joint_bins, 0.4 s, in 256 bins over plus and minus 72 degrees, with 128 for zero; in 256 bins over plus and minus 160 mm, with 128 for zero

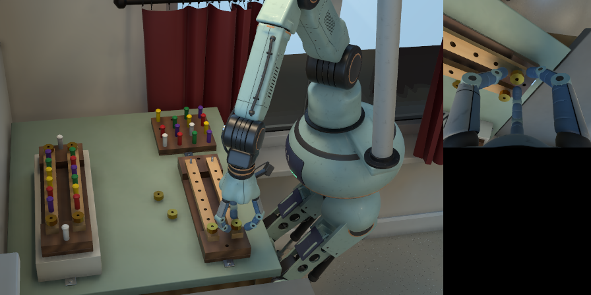R joints -46 26 111 -11 37 -34, 301 332 72, 0 0 -100, 3 100 0, 38, tips 0 -27 146, 23 13 146, -23 13 146. Torso joints 242. Base. Camera 659 1476 1155, -21 -78 -59, -97 22 5

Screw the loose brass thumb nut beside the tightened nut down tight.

128 128 128 127 127 50 67 128 128 128 128 128 128 128 128 128 128 128 128 128
